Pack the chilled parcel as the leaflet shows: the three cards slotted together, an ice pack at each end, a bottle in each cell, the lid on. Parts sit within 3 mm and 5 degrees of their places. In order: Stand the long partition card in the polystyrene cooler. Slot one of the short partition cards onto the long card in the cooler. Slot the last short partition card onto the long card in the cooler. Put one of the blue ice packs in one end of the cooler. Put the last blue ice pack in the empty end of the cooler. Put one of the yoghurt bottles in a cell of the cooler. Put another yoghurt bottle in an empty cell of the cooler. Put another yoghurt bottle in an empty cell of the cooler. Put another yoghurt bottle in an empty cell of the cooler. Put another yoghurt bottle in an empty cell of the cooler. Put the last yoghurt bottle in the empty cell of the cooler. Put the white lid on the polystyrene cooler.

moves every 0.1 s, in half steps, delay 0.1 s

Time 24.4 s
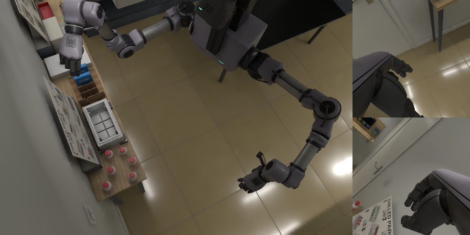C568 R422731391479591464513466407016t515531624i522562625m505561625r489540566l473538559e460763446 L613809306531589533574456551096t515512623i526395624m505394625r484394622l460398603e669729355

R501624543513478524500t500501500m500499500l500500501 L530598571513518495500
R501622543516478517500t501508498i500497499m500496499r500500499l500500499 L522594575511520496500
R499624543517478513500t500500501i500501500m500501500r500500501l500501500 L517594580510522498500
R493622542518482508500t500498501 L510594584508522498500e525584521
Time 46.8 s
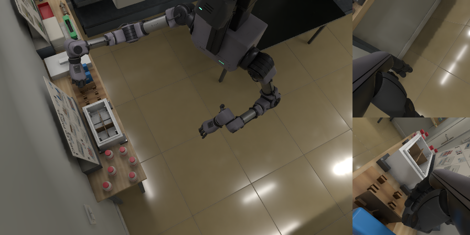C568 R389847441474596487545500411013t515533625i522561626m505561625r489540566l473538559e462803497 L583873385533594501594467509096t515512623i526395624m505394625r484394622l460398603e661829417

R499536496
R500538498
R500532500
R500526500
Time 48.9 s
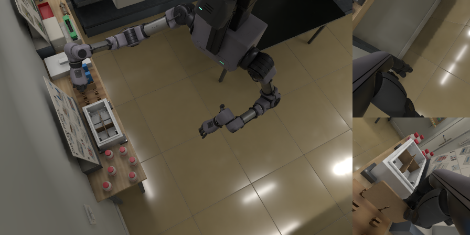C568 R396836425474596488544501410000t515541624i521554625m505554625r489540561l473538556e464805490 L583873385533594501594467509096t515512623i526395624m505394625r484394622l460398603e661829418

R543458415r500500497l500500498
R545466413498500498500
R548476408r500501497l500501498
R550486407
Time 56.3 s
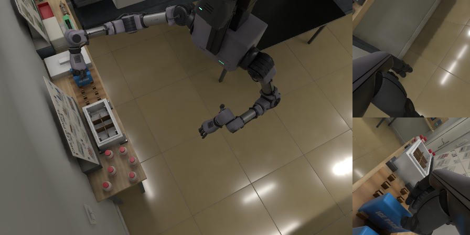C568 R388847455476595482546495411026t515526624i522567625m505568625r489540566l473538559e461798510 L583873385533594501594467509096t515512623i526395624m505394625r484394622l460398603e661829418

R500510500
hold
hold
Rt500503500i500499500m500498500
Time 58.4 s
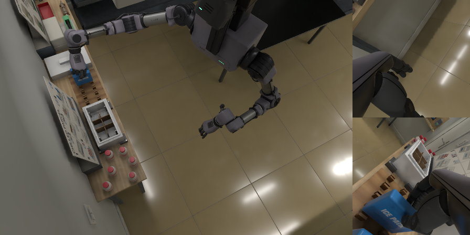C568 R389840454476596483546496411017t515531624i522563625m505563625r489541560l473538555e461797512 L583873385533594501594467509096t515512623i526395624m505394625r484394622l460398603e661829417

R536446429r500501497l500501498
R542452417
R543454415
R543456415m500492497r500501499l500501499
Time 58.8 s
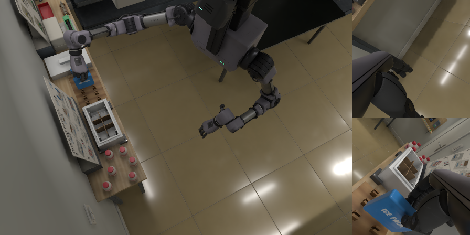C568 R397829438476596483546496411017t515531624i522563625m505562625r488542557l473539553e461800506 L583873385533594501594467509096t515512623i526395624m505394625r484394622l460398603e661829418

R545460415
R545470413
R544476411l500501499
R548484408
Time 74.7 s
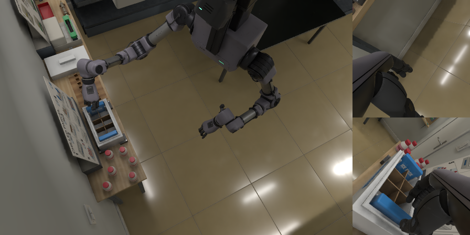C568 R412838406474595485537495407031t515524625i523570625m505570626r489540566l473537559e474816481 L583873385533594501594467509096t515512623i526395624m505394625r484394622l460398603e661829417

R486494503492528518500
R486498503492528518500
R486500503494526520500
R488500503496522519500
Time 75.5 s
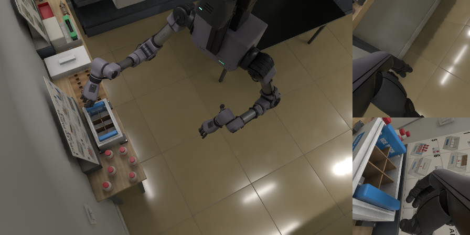C568 R406836407446584490505491400031t515524625i523570625m505570626r489540566l473537559e485825485 L583873385533594501594467509096t515512623i526395624m505394625r484394622l460398603e661829417

hold
Rt500499500i500501501m500499499
Rt500491501i501510502m500491494
Rt500479501i502522502m500478478
Rt500470499i502527499m500478464
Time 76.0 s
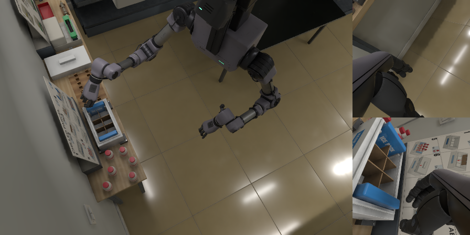C568 R406836408446583491504492400036t515519626i523577627m505563621r489540566l473537559e485825485 L583873385533594501594467509096t515512623i526395624m505394625r484394622l460398603e661829417

Rt500473497i502523497m500485460
Rm500496474
hold
Rm500500496
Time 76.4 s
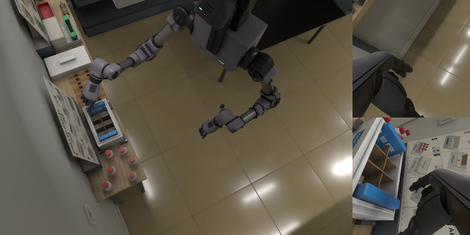C568 R406836408446583491504492400070t515489623i526604625m505544577r489540566l473537559e485825485 L583873385533594501594467509096t515512623i526395624m505394625r484394622l460398603e661829417

hold
B501502499
Rm500500499 B502507497
B505514495
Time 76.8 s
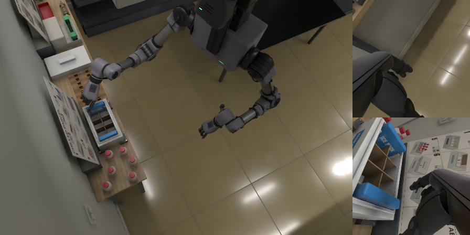C568 R406836408446583491504492400071t515488623i526605625m505544575r489540566l473537559e485825485 L583873385533594501594467509096t515512623i526395624m505394625r484394622l460398603e662829417

B508522493
B510529490
B512536487
B514542484
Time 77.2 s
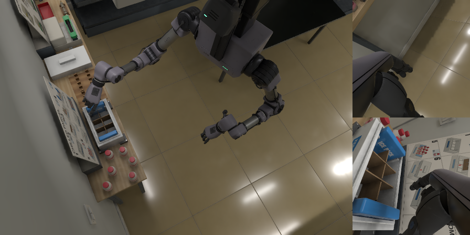C568 R410836402446583492502492400072t515488623i526605625m505544574r489540566l473537559e491825479 L587873375533594500594467507096t515512623i526395624m505394625r484394622l460398603e665829407

B517547483
B519553481
B520557479
B521560478
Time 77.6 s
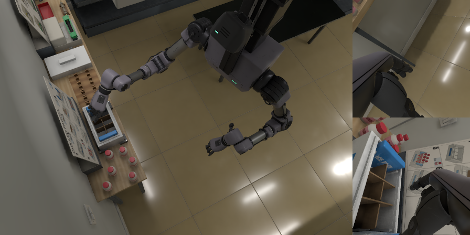C568 R419836392445583495496491400072t515488623i526605625m505544574r489540566l473537559e502825465 L593873355533594498594467501096t515512623i526395624m505394625r484394622l460398603e673829384

B523563477
B524566477
B524567476
B523565476
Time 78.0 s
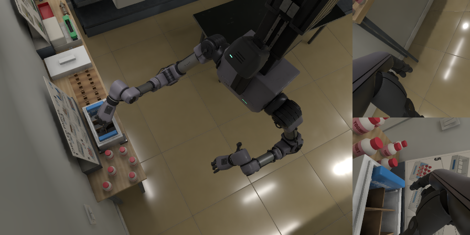C568 R430836375445584499488491401072t515488623i526605625m505544574r489540566l473537559e521825439 L601873324533594495594467494096t515512623i526395624m505394625r484394622l460398603e684829344

B523565476
B523564477
B521560478
B520557479
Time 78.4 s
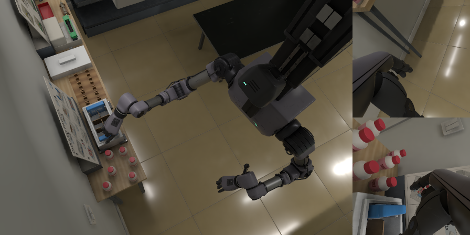C568 R438836362445584503482491402072t515488623i526605625m505544574r489540566l473537559e531825423 L606873301532594493594467488096t515512623i526395624m505394625r484394622l460398603e689829319

B519554480
B518550482
B515543485
B512536487
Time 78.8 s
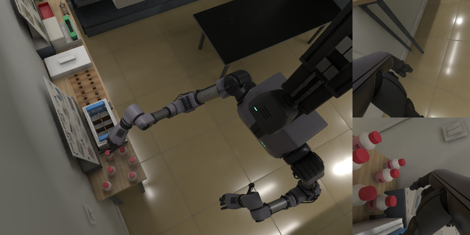C568 R445836348445584506476491403072t515488623i526605625m505544574r489540566l473537559e543825401 L609873276532594491593467482096t515512623i526395624m505394625r484394622l460398603e693829285

B510530489
B508523492
B505515495
B503508497
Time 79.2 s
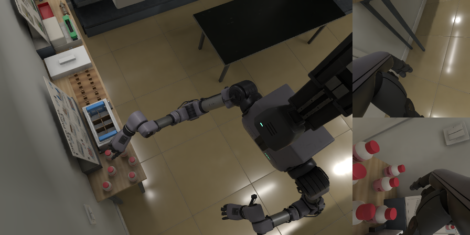C568 R448836343446584508473491404072t515488623i526605625m505544574r489540566l473537559e547825393 L610873266532594490592467480096t515512623i526395624m505394625r484394622l460398603e694829275

hold
hold
hold
hold
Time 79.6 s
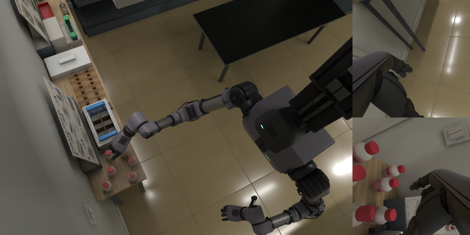C568 R448836343446583508473492404072t515488623i526605625m505544574r489540566l473537559e548825391 L609873266531594490592467479096t515512623i526395624m505394625r484394622l460398603e694829272

hold
R481502496t501502501i500496501
R461506492t500505501i499492501
R450518488t500508502i499490501
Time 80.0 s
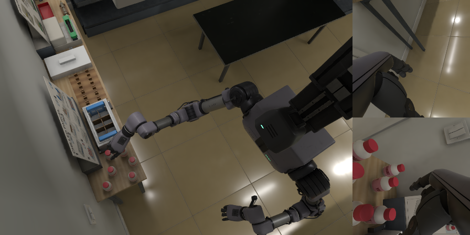C568 R445836342446584508473492404069t515488623i526602625m505544574r489540566l473537559e547825391 L610873266531594490592467479096t515512623i526395624m505394625r484394622l460398603e694829272

R450532488500498500500t500510501i499490500
R465536491t500511501i499490500
R481532496t500508500i499490500
R494520499i499490500
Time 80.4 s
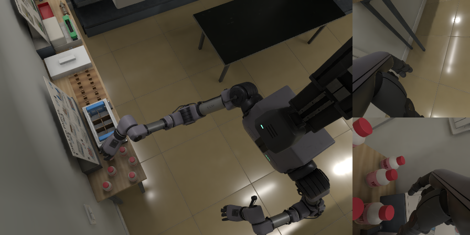C568 R436843340446584507474492404049t515502626i524588626m505544574r489540566l473537559e541821384 L609873266531594490592467479096t515512623i526395624m505394625r484394622l460398603e694829272

Rt500502498i499490500
Rt500505499i500496500
Rt500509500i500496500
Rt500510500i500496500
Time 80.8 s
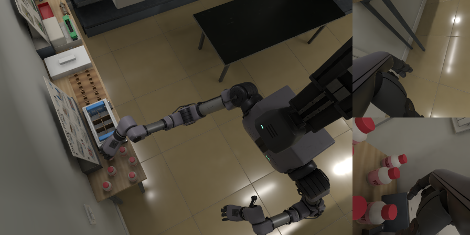C568 R436845340446584508474492404038t515508624i523578626m505544574r489540566l473537559e541821384 L609873266531594490592467479096t515512623i526395624m505394625r484394622l460398603e694829272

Rt500501500i500499500
Rt500503500i499494499m500500499r500500499
R500510500t500509499i499488498m500500497r500500497l500501498
R500530498t500502500i500499500m500500501r500501500l500500501
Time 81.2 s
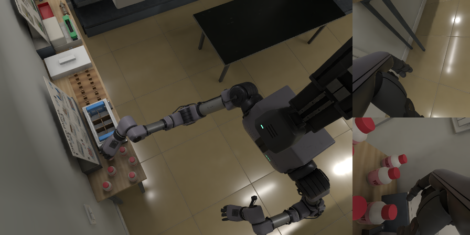C568 R436845340445583508474492404030t515513624i523573625m505544574r489540565l473537559e541821384 L609873266531594490592467479096t515512623i526395624m505394625r484394622l460398603e694829272

R500544498498500500500t500502500m500500501r500500501l500500501
R500546500t500501500
R500532502t500502500
R500514500i500501500
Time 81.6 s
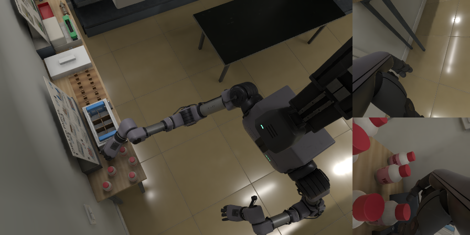C568 R436854340445584507474491404026t515518624i523574626m505544574r489540566l473537560e543822383 L609873266531594490592467479096t515512623i526395624m505394625r484394622l460398603e694829272

hold
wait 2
Rt500503500i500496500
Rt500505500i500495500
Ri500495500
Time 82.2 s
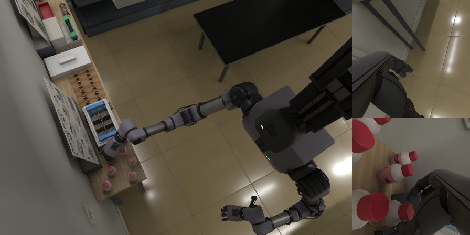C568 R436854340445583507474491404025t515519624i523573626m505544574r489540566l473537560e543822383 L609873266531594490592467479096t515512623i526395624m505394625r484394622l460398603e694829272

Rt500504500i500495500
Rt500504500i500495500
Rt500504500i500495500
Rt500499500i500495500
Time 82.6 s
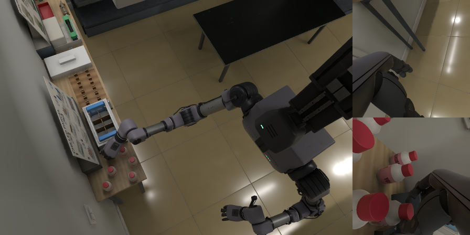C568 R436854340445583507474491404016t515524624i522566626m505544574r489540566l473537560e543822383 L609873266531594490592467479096t515512623i526395624m505394625r484394622l460398603e694829272

Rt500503499i500497499
Rt501508498i500493497m500500498r500500498l500500498
Rt501513497i499490496m500500497r500500497
R500488500m500500497r500500497l500500497
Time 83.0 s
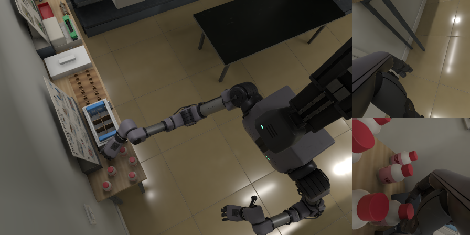C568 R436855340445583507474491404014t515525624i522564625m505544572r489540564l473538558e543822383 L609873266531594490592467479096t515512623i526395624m505394625r484394622l460398603e694829272

R500466500m500500497r500500497
R498440500m500500497r500500497l500500498
R498416500m500500497r500500497l500500498
R500400500m500500497r500501497l500500498
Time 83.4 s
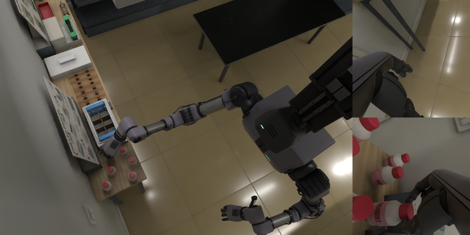C568 R436842340445583507474491404014t514525624i522564625m505544568r489540560l473538555e541821384 L609873266531594490592467479096t515512623i526395624m505394625r484394622l460398603e694829272

R500394500
R491404516t502511498m500500497r500501498l500501498
R477424546
R467452573500502500500m500500497r500501498l500501498
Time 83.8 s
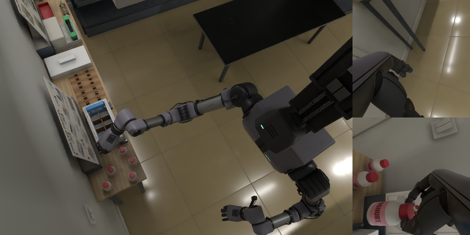C568 R435824343445583507474491404014t514525624i522564625m505544565r488541558l473538553e536817385 L609873266531594490592467479096t515512623i526395624m505394625r484394622l460398603e694829272

R460478590
R457498595500502500500
R454502600500504500500m500501499r500501499l500501499
R456506598
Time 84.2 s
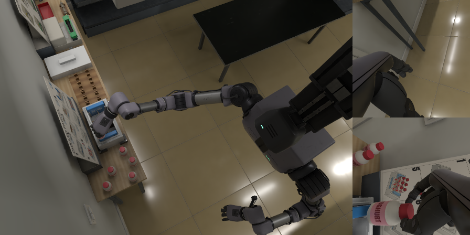C568 R426820363445583508472491404014t514525624i522564625m505544563r488542556l473539552e531809399 L609873266531594490592467479096t515512623i526395624m505394625r484394622l460398603e694829272

R458510597500502500500
R459514593
R462522588500504502500
R470524568
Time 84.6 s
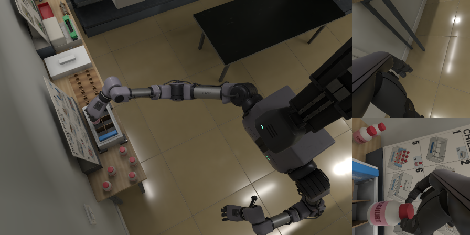C568 R416823384446583509471491405014t514525624i522564625m505545562r488543555l472540551e527800408 L609873266531594490592467479096t515512623i526395624m505394625r484394622l460398603e694829272

R479526545
R489520525
hold
hold
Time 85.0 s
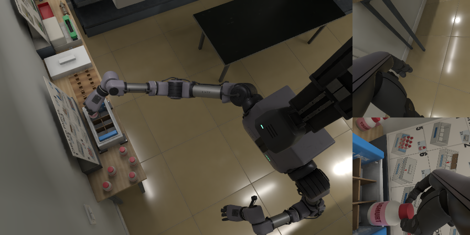C568 R413828393445583509470490405014t514525624i522564625m505545562r488543555l472540551e524795409 L609873266531594490592467479096t515512623i526395624m505394625r484394622l460398603e694829272

hold
hold
R498512498500502498500
R496526499498502498500
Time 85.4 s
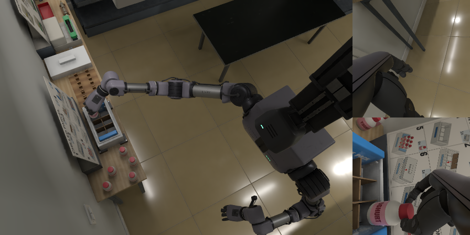C568 R413828393445583510469491405014t514525624i522564625m505545562r488543555l472540551e524795409 L609873266531594490592467479096t515512623i526395624m505394625r484394622l460398603e694829272

R498530498
R500530500
R500538500
R500544500
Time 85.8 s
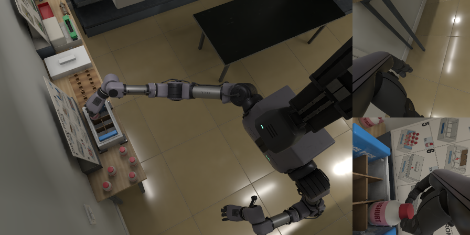C568 R412835393446583509469490406014t514525624i522564625m505545562r488543555l472540551e524796407 L609873266531594490592467479096t515512623i526395624m505394625r484394622l460398603e694829272

R500544500
R500542500
R500532500
R500522500t503511497l500501500
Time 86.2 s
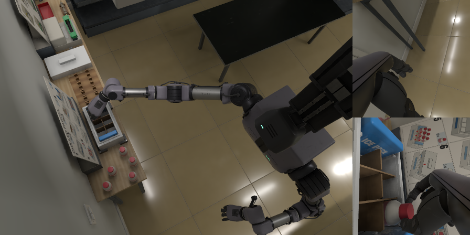C568 R412845393446584509469490406014t514525624i522564625m505545562r488543555l472540551e523797404 L609873266531594490592467479096t515512623i526395624m505394625r484394622l460398603e694829272

hold
hold
R500500500
hold
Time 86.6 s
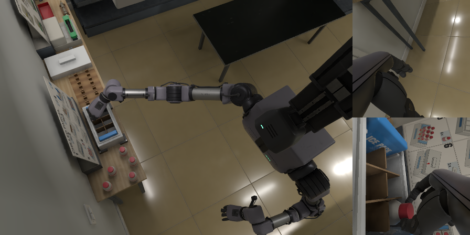C568 R412847393446583509469490406014t516525624i522564625m505545562r488543555l472541551e523796403 L609873266531594490592467479096t515512623i526395624m505394625r484394622l460398603e694829272

Rt501508498i499492498
Rt501503500i500497500
R498500500t500499500i500501500
hold
R500500500t500499500
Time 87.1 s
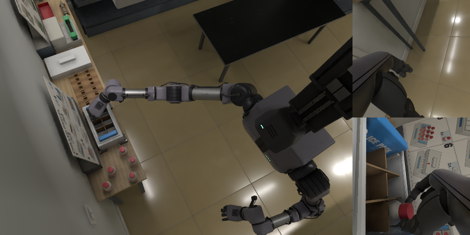C568 R412846393446583509469490406016t515525624i522566626m505545562r488543555l472541551e523796403 L609873266531594490592467479096t515512623i526395624m505394625r484394622l460398603e694829272

Rt500499500i500501500
Rt500497500i500503500
Rt500497500i500504500
Ri500504500m500499503r500499503l500499502
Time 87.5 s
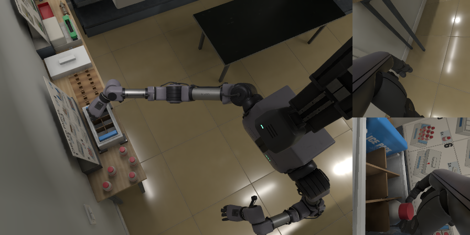C568 R412847393446583509469490406019t515522624i522568625m505545562r488543555l472541551e523796403 L609873266531594490592467479096t515512623i526395624m505394625r484394622l460398603e694829272

Ri500503500m500498507r500498506l500499504
Ri500502500m500498507r500498507l500499504
Rm500500506r500499506l500499504
R500496500m500501505r500499504l500499504
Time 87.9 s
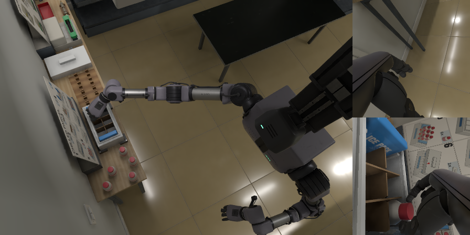C568 R412847393446583509469490406022t515521624i523572625m505543569r489541562l473539555e523796403 L609873266531594490592467479096t515512623i526395624m505394625r484394622l460398603e694829272

R502482498r500500503l500499503
R507466492r500500502l500499502
R525466474m500500501
R545474451500498498500
